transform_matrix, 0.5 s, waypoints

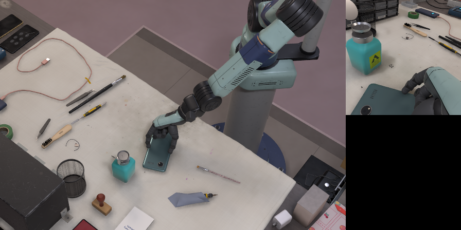R 423 373 24, 19 45 -87, 92 -39 0, 38, tips 16 12 125, 16 84 126, 6 45 63, -11 43 56, -22 42 51. Camera 590 1421 1574, -11 -60 -79, -99 12 5
matrix: 0.336 0.923 0.189 0.423 0.808 -0.385 0.446 0.373 0.484 0.002 -0.875 0.024; gripper: 0.038; thumb: 0.016 0.012 0.125; index: 0.016 0.084 0.126; middle: 0.006 0.045 0.063; ring: -0.011 0.043 0.056; little: -0.022 0.042 0.051

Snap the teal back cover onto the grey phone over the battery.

matrix: 0.336 0.923 0.189 0.423 0.808 -0.385 0.446 0.373 0.485 0.003 -0.875 0.020; gripper: 0.023; thumb: 0.017 0.037 0.120; index: 0.017 0.060 0.122; little: -0.021 0.042 0.052
